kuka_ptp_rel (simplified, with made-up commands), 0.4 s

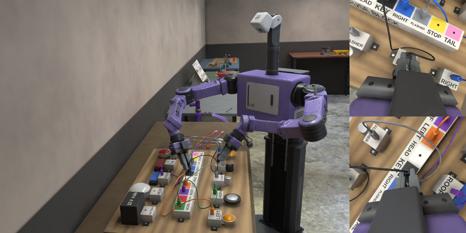R joints 80 33 87 76 -53 -66 -33, 592 -63 76, 6 54 -84, 100 -9 1, 12. L joints 79 33 77 128 -124 -78 95, 412 -23 78, 51 -35 -79, -58 -82 -1, 12. Torso joints 743. Base. Camera 1514 994 749, -60 -74 -29, -77 64 -4

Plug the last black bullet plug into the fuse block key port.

R: PTP_REL {A1 -0.09, A2 -0.15, A3 0.07, A4 -0.41, A5 0.21, A6 -0.16, A7 -0.23}
R: GRIP(0.0)
L: PTP_REL {A1 -1.07, A2 -0.35, A3 -1.01, A4 -1.04, A5 -2.04, A6 1.07, A7 0.00}
L: GRIP(0.2)
